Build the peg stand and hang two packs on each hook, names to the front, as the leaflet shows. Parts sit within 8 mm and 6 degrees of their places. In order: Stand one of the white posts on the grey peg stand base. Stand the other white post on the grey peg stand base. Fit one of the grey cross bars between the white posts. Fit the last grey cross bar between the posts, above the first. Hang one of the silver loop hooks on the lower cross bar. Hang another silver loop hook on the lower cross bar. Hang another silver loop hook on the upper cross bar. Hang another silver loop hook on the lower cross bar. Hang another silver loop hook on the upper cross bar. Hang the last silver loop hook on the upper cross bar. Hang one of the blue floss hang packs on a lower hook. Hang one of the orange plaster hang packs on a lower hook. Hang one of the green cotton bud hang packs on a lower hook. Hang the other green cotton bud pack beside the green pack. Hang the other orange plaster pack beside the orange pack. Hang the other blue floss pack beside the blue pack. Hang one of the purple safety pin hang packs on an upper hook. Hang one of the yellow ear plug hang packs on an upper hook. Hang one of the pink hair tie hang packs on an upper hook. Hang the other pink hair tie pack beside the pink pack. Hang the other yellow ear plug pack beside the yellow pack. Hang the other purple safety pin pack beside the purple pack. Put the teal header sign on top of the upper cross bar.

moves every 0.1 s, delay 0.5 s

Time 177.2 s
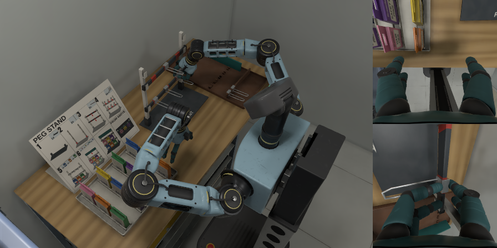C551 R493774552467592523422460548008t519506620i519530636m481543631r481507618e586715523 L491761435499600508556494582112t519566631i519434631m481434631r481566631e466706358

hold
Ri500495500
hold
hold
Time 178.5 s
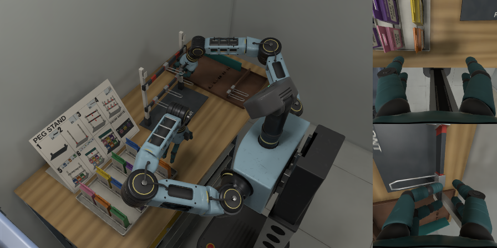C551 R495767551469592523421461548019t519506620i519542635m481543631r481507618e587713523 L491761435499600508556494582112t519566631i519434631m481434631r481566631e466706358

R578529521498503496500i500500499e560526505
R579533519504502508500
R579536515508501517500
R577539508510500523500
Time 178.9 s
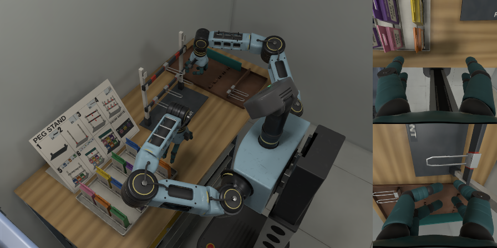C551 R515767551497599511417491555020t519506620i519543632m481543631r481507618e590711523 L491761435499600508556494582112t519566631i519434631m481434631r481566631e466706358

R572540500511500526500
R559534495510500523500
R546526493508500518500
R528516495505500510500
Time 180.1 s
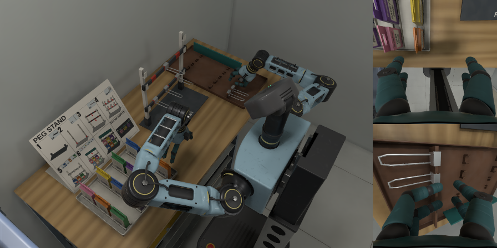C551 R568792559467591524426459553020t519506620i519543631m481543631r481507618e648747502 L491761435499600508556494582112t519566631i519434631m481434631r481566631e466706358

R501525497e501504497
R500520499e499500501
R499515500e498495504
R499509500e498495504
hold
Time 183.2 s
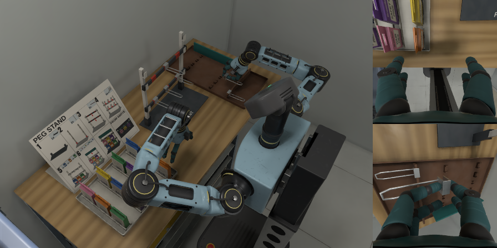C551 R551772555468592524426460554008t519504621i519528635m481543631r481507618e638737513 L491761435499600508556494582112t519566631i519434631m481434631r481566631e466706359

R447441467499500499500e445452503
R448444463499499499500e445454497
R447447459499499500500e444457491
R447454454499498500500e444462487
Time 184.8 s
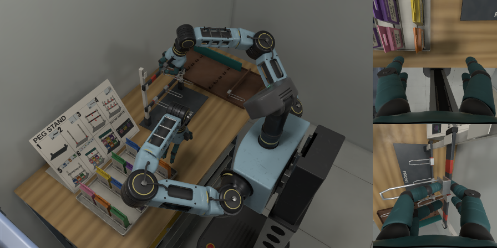C551 R477730509467592522423460550008t519504621i519528635m481543631r481507618e570696509 L490761435499600508556494582112t519566631i519434631m481434631r481566631e466706359

hold
hold
R494500504500499498500
R487502509499499496500
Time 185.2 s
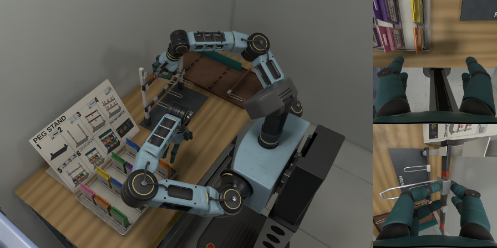C551 R474732509466591522423459549008t519504621i519528635m481543631r481507618e567697508 L491761435499600508556494582112t519566631i519434631m481434631r481566631e466706358

R484505510498499495500
R486509508
R492512505499499498500
R497514502
R500516501500500500500
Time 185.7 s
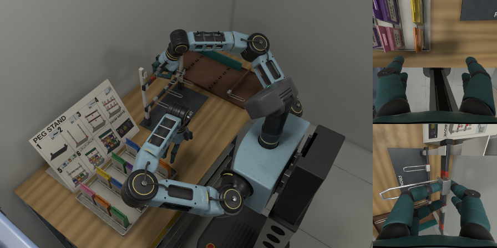C551 R472732510467592521422461549008t519504621i519528635m481543631r481507618e565697507 L491761435499600508556494582112t519566631i519434631m481434631r481566631e466706358

R501517500
R501512500
hold
hold
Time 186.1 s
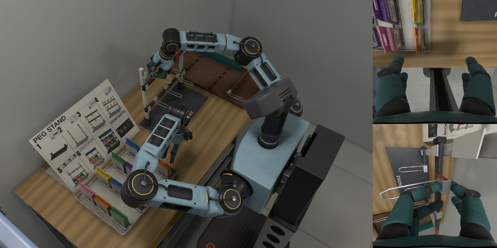C551 R468735512470593519420465549008t519504621i519528635m481543631r481507618e560699505 L490761435499600508556494582112t519566631i519434631m481434631r481566631e466706358

hold
hold
hold
Rt500499500i500517500r500500501
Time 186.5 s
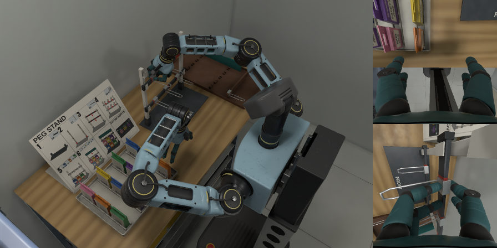C551 R468740513470593520421464549008t519504621i519528635m481543631r481507618e560702507 L491761435499600508556494582112t519566631i519434631m481434631r481566631e466706358

Rt500499500i500521500
Rt500500501i500521499
R501500499t500501500i500511497
Rt500501500i500501498
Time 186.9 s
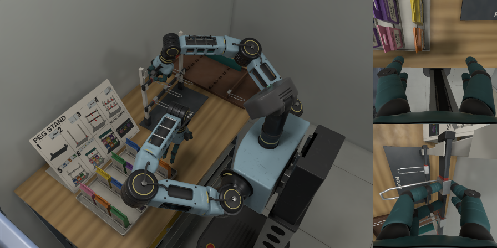C551 R468740513470593520421464549008t519504621i519528635m481543631r481507618e560702507 L491761435499600508556494582112t519566631i519434631m481434631r481566631e466706358

Ri500497498r500500499
Ri500495499
Ri500496500
Ri500497500
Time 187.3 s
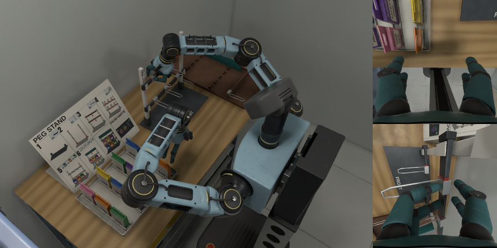C551 R468740513470593519421464549027t519503622i519547635m481543631r481507619e560702507 L491761435499600508556494582112t519566631i519434631m481434631r481566631e466706358

hold
hold
R502488499
R504478499
R512470497
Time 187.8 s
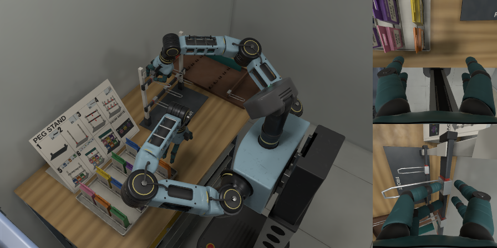C551 R468740512470593519421464549022t519504622i519543633m481543631r481507618e560702507 L491761435499600508556494582112t519566631i519434631m481434631r481566631e466706358

R522468497501501499500e513485499
R539469506502502497500i500500499e526483506
R554471516503504495500e537485512
R566479525503506494500e546490518
R572488529503507493500e551497520
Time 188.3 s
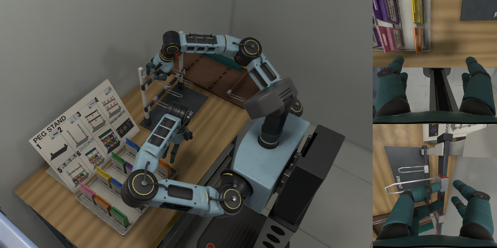C551 R469735512470593519421464549022t519504621i519543633m481543631r481507618e561700506 L491761435499600508556494582112t519566631i519434631m481434631r481566631e466706358

R574501530503507493500e554504520
R574512529504506493500i500500499
R571524528503506494500
R569533527503505495500
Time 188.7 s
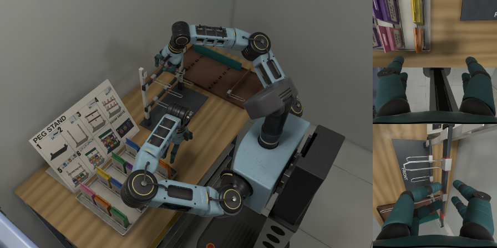C551 R481726515473594523421465550022t519504621i519542632m481543631r481507618e568696508 L491761435499600508556494582112t519566631i519434631m481434631r481566631e466706358

R565543526501504496500
R561549524501503498500
R557554523
R554557522499501501500
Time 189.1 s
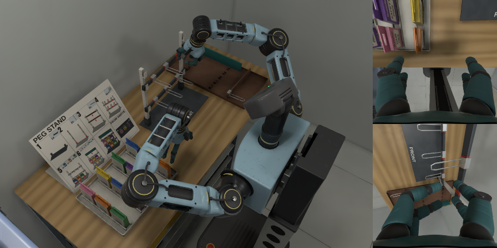C551 R508728526482594529423468555022t519504621i519542631m481543631r481507618e592698517 L491761435499600508556494582112t519566631i519434631m481434631r481566631e466706358

R552560520498499502500
R549562519497498504500
R547564519497497505500
R545565519497497506500
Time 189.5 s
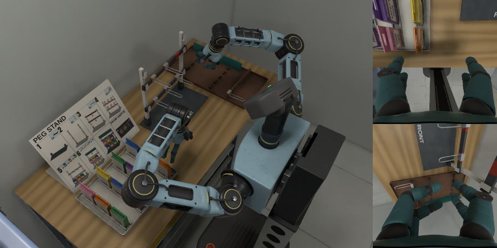C551 R526741534484594531424468557022t519504621i519542631m481543631r481507618e606707521 L491761435499600508556494582112t519566631i519434631m481434631r481566631e466706358

R543565519497497506500e545548467
R541562518497496507500e538545464
R534553515497497506500
R526541511498497505500
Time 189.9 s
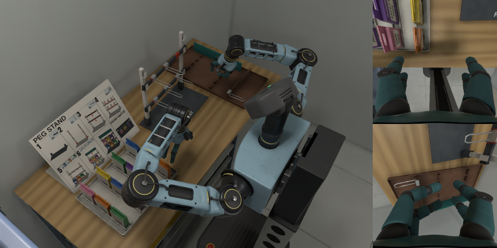C551 R545763542480594528425467557022t519504621i519542631m481543631r481507618e630729518 L491761435499600508556494582112t519566631i519434631m481434631r481566631e466706358

R515524506
R507511502
hold
R501500499
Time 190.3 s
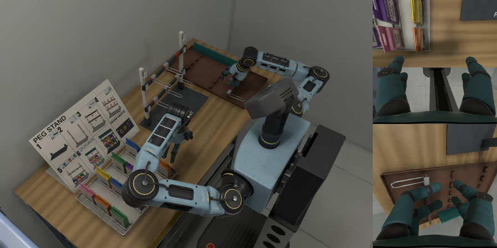C551 R557782548473593524425463555022t519504621i519542631m481543631r481507618e641741510 L491761435499600508556494582112t519566631i519434631m481434631r481566631e466706358

hold
hold
R501507498
R501516497
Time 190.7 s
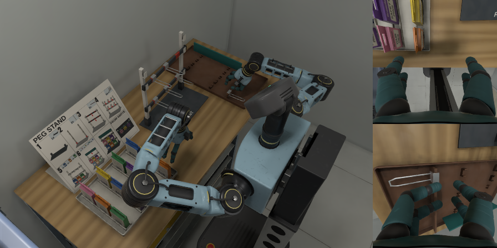C551 R562791551469592522425462554022t519504621i519542631m481543631r481507618e647747503 L491761435499600508556494582112t519566631i519434631m481434631r481566631e466706358

R501521497500501499500e503493500
R501521498
R501519499
R500516499
R499513500e500492503
R499509500e497491505
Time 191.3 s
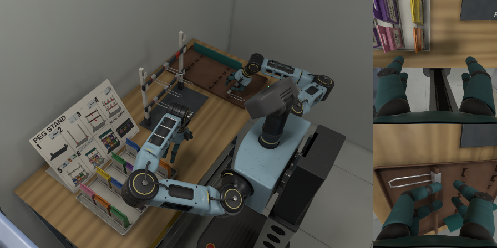C551 R562793551469592522425462554022t519504621i519542631m481543631r481507618e647747503 L491761435499600508556494582112t519566631i519434631m481434631r481566631e466706359

R499506500
R499502499
hold
hold
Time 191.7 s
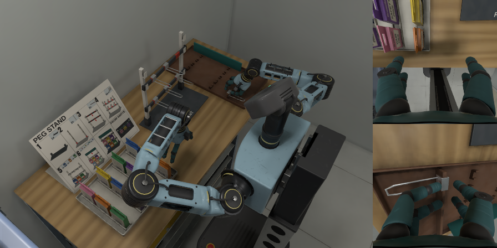C551 R562800551470593523425463555022t519504621i519542631m481543631r481507618e647745504 L491761435499600508556494582112t519566631i519434631m481434631r481566631e466706359

R500499499
hold
hold
R499498499
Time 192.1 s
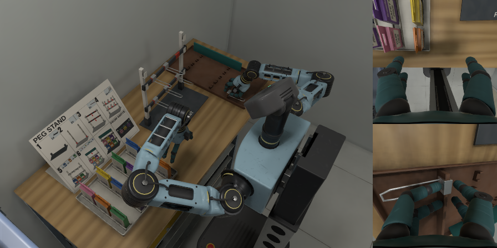C551 R562803551470593523425463555022t519504621i519542631m481543631r481507618e647743505 L491761435499600508556494582112t519566631i519434631m481434631r481566631e466706359

hold
hold
R500499499
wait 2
Ri500484500
Ri500488502
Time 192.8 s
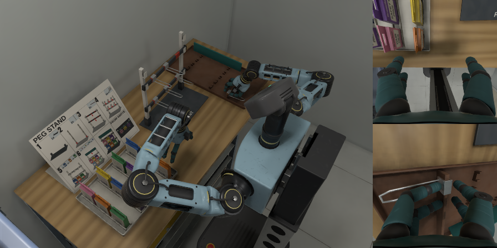C551 R562802551470593523425463555022t519504622i519542631m481543631r481507618e646743505 L491761435499600508556494582112t519566631i519434631m481434631r481566631e466706359

Ri500489502
Ri500489501
Ri500488500
Ri500488500
Ri500487500
Ri500487499
hold
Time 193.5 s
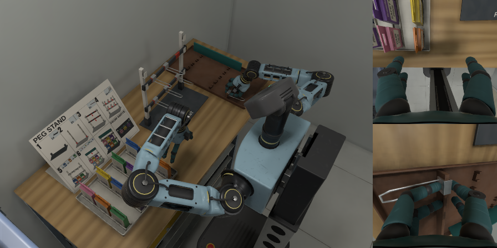C551 R562802551470593523425463555010t519504622i519530633m481543631r481507618e646743505 L491761435499600508556494582112t519566631i519434631m481434631r481566631e466706359

hold
R501494498
R501489498
R501483498
R499477499
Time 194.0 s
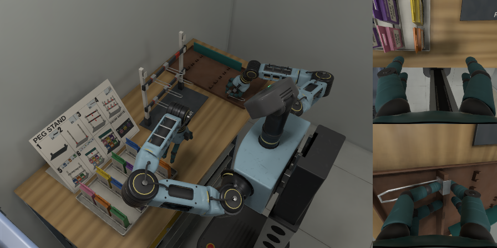C551 R561802551470593523425462555008t519503622i519527635m481543631r481507618e646743505 L491761435499600508556494582112t519566631i519434631m481434631r481566631e466706358

R494467500499499499500
R485457502498499497500
R468450503495497494500
R452447503493496490500
R442445500491495488500
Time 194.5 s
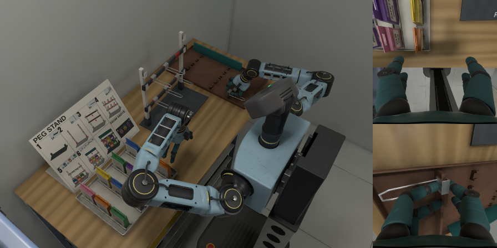C551 R562800551470593523425463555008t519502623i519526635m481543631r481507619e647743505 L491761435499600508556494582112t519566631i519434631m481434631r481566631e466706359

R438443495490494487500
R440441487490494488500e423449525
R442441481491494490500
R445440477494495493500
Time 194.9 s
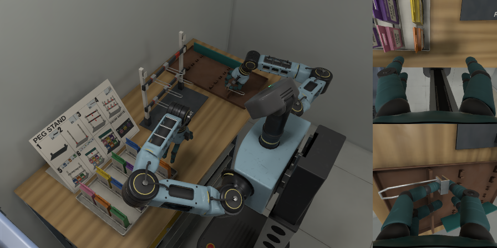C551 R558788551472594520424466555008t519501623i519525635m481543631r481507618e642739509 L491761435498600508556494582112t519566631i519434631m481434631r481566631e466706359

R446440475497496496500
R447441474500498501500
R447442478504500506500e455470489
R447445490510502514500e467474488
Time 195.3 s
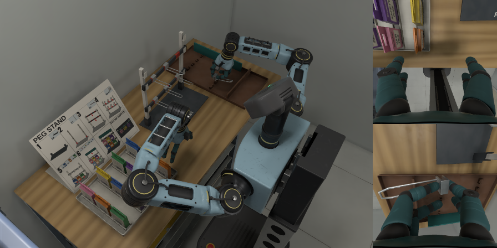C551 R536767550487599506416486552008t519501623i519525635m481543631r481507618e613720524 L491761435498600508556494582112t519566631i519434631m481434631r481566631e466706359

R450451504514504519500e477479489
R459464517514505519500
R471476523512504516500
R483488519
